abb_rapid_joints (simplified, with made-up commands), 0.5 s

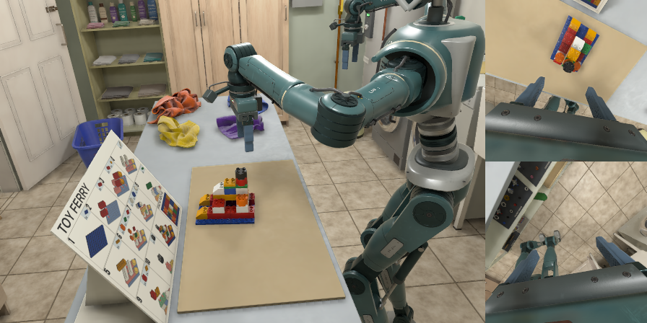R joints -13 117 19 123 -65 80 -142, 346 -333 249, 0 0 -100, 0 -100 0, 110. L joints 92 84 -77 109 -85 103 -111, 375 427 228, 0 -1 -100, 69 -72 1, 80. Torso joints 435. Base. Camera -108 1189 644, 48 -74 -47, -85 -52 -5
T_ROB_R: MoveAbsJ [-12.7,117.4,19.3,122.5,-64.7,80.0,-142.0], v10, fine, tool0;
T_ROB_R: g_MoveTo 110.0;
T_ROB_L: MoveAbsJ [91.6,83.9,-77.5,108.6,-84.9,103.0,-111.1], v10, fine, tool0;
T_ROB_L: g_MoveTo 79.7;
Set_torso [435.0];
Set_base [0.0,0.0,0.0];

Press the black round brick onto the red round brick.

T_ROB_R: MoveAbsJ [-12.6,117.3,19.3,122.5,-64.7,80.0,-142.0], v10, fine, tool0;
T_ROB_L: MoveAbsJ [91.8,83.8,-77.2,108.6,-84.6,103.6,-110.8], v10, fine, tool0;
Set_base [-0.1,0.1,0.0];
